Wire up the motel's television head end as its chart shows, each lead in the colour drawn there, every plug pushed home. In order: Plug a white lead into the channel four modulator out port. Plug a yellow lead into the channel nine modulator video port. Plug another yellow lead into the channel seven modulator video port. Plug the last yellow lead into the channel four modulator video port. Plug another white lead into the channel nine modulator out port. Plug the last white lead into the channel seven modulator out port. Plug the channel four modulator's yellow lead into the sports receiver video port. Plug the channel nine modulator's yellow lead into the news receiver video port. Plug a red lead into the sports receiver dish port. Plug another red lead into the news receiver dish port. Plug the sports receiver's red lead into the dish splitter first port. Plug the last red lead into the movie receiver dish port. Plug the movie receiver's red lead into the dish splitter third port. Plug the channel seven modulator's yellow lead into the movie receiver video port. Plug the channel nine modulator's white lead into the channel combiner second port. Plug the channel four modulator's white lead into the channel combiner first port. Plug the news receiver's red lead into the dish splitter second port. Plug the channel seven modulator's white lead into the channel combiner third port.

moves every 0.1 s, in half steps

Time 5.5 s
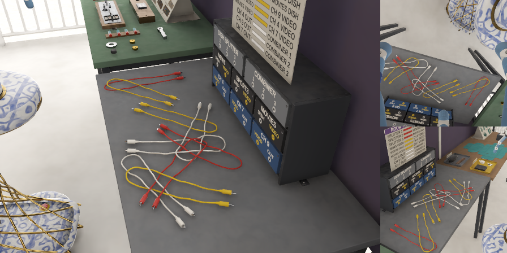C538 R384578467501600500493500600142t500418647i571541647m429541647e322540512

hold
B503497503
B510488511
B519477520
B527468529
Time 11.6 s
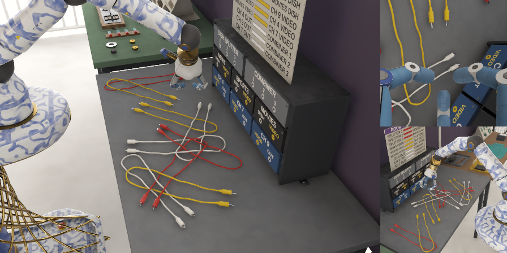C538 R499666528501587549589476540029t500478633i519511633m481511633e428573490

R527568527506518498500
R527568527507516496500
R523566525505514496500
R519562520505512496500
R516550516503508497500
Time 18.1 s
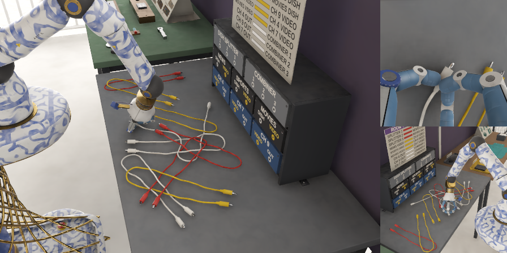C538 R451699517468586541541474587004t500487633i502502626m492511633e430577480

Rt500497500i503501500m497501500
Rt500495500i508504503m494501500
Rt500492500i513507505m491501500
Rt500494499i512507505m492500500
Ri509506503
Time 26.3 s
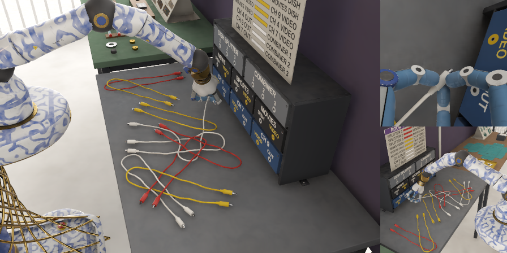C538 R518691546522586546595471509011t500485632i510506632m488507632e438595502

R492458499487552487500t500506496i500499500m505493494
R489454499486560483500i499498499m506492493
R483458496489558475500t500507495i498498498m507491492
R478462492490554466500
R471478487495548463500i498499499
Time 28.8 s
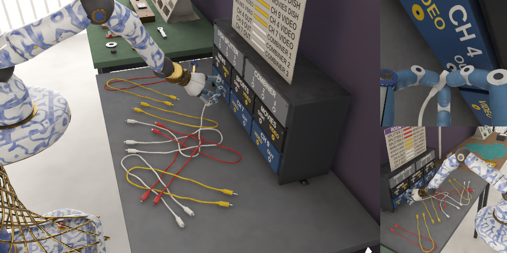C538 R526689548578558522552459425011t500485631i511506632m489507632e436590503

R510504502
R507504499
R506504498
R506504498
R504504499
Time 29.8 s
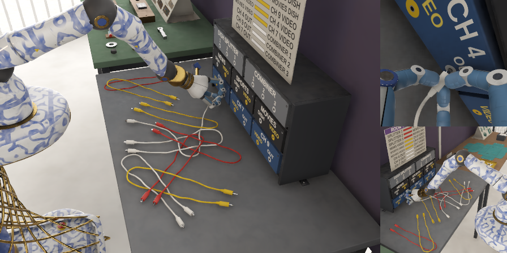C538 R528691547580556523551458425010t500485632i510505629m488507632e438594502

R501498502509498480500t500507496
R500494503508498478500
R498494504508500478500i499499500m507492494
R499492506506500476500t500507495
R499492506508500475500i498498498m507493494
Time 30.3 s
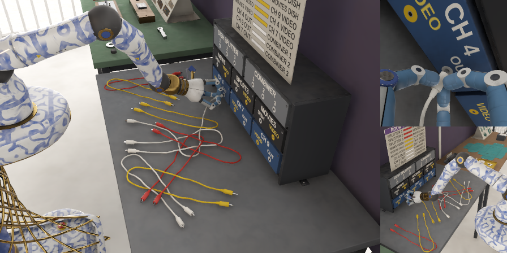C538 R528689548589537527543454422009t500485632i507504629m488507632e441600497

R499492506509500477500
R501494504504500483500
hold
R505496503t500506496i500501501
R507496505
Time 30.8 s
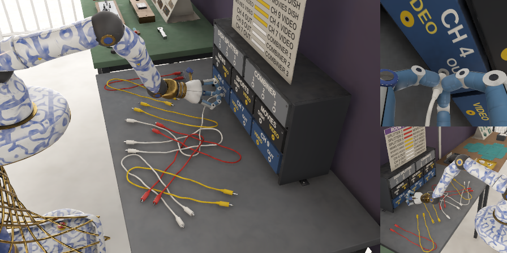C538 R528688548592528527538452421008t500486631i506503628m487507632e442604497

R507496505502498499500
R508500504i499499499
Ri500500499m508492494
hold
hold
Rt500507497i498499499m509491493
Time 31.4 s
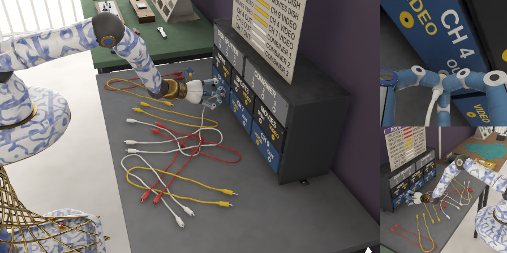C538 R529688549592528528539453421008t500486631i506504628m487507631e442604497

Rt500508496i497498498m511491492
R507498502m511490492
R510498502
R511498504m510490492
R511500504
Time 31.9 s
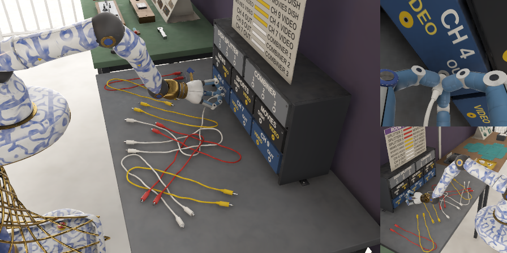C538 R529689549592528528539453421008t500486631i506503627m487507631e442605497

R510500502
hold
hold
R506500501t500504498i499499500m506495497
R502500499t500500501i499500500m501500500
R495502497t500499500i501501500m499500500
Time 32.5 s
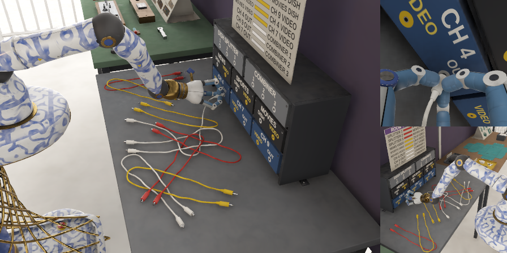C538 R529689549592528528539453421008t500486632i505503627m487507632e442605497

R487504497t500498500i502501500m498501500
R483506496t500497499i503501500m498500499
R482506494t500501499i500500499m500499499
R486504496
R490502498t500502500m501499500
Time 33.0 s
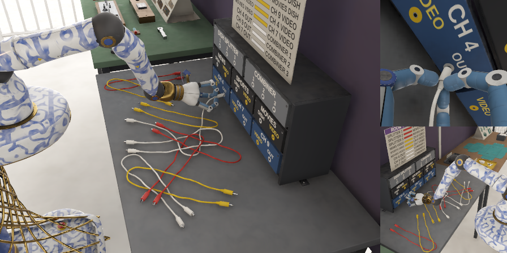C538 R525690547592528528539452421011t500484631i507504627m486507631e442604496

Rt500500501i503502503m501500501
R500500500i505503505
Rt500502501i504502506m501500501
Rt500504501i500500504m504498501
Rt500505501
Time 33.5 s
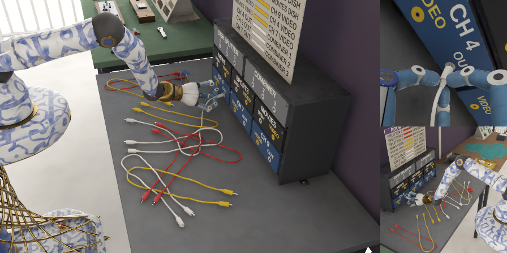C538 R525690547592528528539452421011t500486632i511506632m487507633e442604496

Rt500505500i496498500m505498500
Rt500505500i500500499m501500499
R500500500t500500499i499499499m502499498
Rt500504497i493496496m507496495
Ri494496496
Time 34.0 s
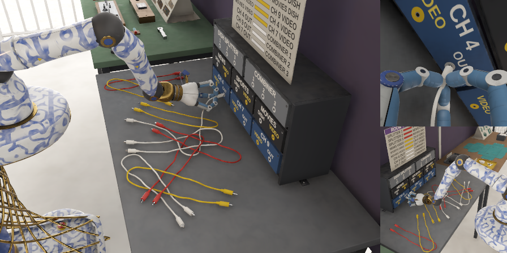C538 R525690547592527528539452421007t500490632i510506633m489506633e442604496

Ri493496496m508496495
R503498500t500505497i492496495m508496495
R506494501
R510494502t500504498i493496496
R512496505t500503498i494497496m506497496
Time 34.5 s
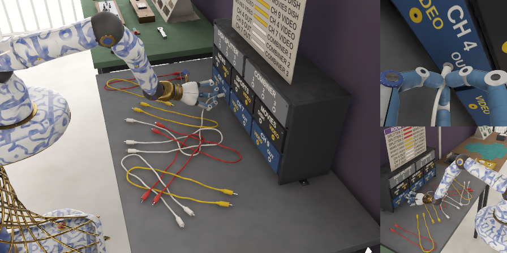C538 R525689547592528528539452421006t500490632i510505633m489506633e442604496

R515498506
R518498506
R521500506i495497497
R521500506
R517502504
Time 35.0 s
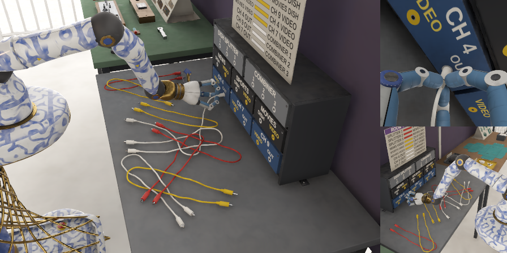C538 R526689548592528528539453421007t500490631i509505632m488506632e442604496

R515506503
R513504503
R508502501
hold
hold
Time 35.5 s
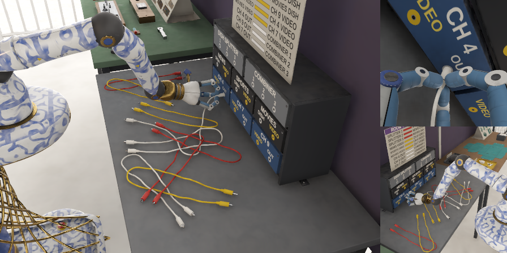C538 R526689548592528528539452421007t500490631i509505632m489506632e442604496

hold
Rt500501500i498499498m504499499
Rt500495501i503502500m499501500
Rt500492502i506504501m496503501
R508500501t500492502i507504501m495504501
Ri505503501
R500498500i502501500
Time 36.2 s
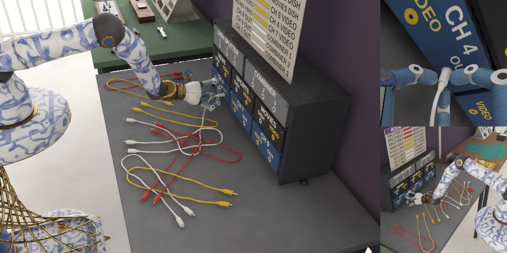C538 R527689548592528528539452421020t500482633i515509633m485509632e442605497

hold
R497500500t500498500i502501500m498501500
R487494497t500496500i503502500m497502500
R478486492
R467476488t500498500
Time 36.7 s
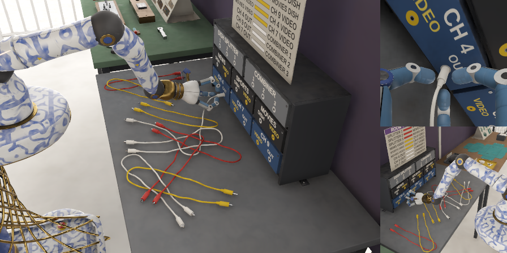C538 R525688547592528528539452421027t500478633i518511633m482511632e442602496

R457468486
R452452483498502507500e478434480
R450440477494502518500
R444434464490500529500
R437434453490500537500
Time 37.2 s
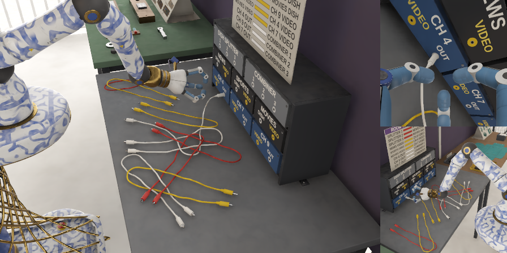C538 R511675541588539527544454423028t500478633i519511633m481511632e433581490

R436438449489500540500
R441444451489500540500
R449452457490500535500
R456460463492500528500
R466468469495500519500
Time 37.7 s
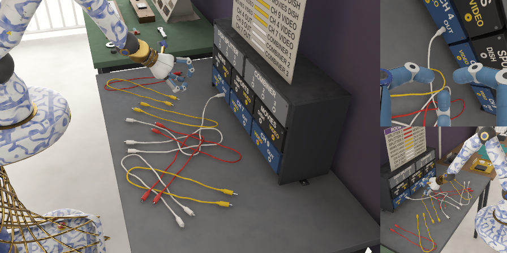C538 R495662529572566522557463427028t500478633i519511633m481511632e410557487

R475476476497500513500
R486488486
R495496497
hold
R501500502498500501500
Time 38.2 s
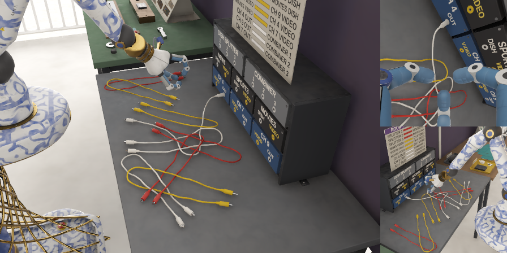C538 R492659525568570521559465427028t500478633i519511633m481511632e405553487

R500500500
hold
hold
hold
R494504502497490505500
